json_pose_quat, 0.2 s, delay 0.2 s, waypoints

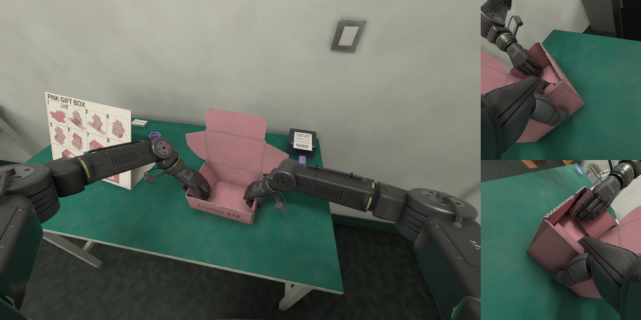R 481 -52 22, 0 -11 -99, 28 95 -11, 8, tips 14 31 104, 18 48 105, 3 53 105, -11 51 102, -24 48 91. L 515 171 38, 2 5 -100, 28 96 5, 43, tips 15 -34 103, 18 -89 104, 3 -90 105, -11 -90 102, -23 -88 86. Base. Camera 130 2 603, 70 0 -71, 0 -100 0
{"right": {"position": [0.481, -0.052, 0.022], "rotation": [0.007, 0.140, 0.988, -0.056], "gripper": 0.008, "thumb": [0.014, 0.031, 0.104], "index": [0.018, 0.048, 0.105], "middle": [0.003, 0.053, 0.105], "ring": [-0.011, 0.051, 0.102], "little": [-0.024, 0.048, 0.091]}, "left": {"position": [0.515, 0.171, 0.038], "rotation": [0.004, 0.139, 0.990, 0.027], "gripper": 0.043, "thumb": [0.015, -0.034, 0.103], "index": [0.018, -0.089, 0.104], "middle": [0.003, -0.090, 0.105], "ring": [-0.011, -0.090, 0.102], "little": [-0.023, -0.088, 0.086]}, "base": [0.000, 0.000, 0.000]}

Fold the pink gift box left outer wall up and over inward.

{"right": {"position": [0.480, -0.053, 0.009], "rotation": [-0.006, 0.141, 0.988, -0.060], "gripper": 0.000, "thumb": [0.013, 0.039, 0.103], "index": [0.018, 0.043, 0.104], "ring": [-0.011, 0.052, 0.102], "little": [-0.023, 0.048, 0.092]}, "left": {"position": [0.516, 0.171, 0.037], "rotation": [0.002, 0.139, 0.990, 0.023], "gripper": 0.000, "thumb": [0.020, -0.066, 0.086], "index": [0.020, -0.068, 0.108], "middle": [0.002, -0.066, 0.105], "ring": [-0.013, -0.064, 0.104], "little": [-0.025, -0.067, 0.093]}, "base": [0.000, -0.001, 0.000]}
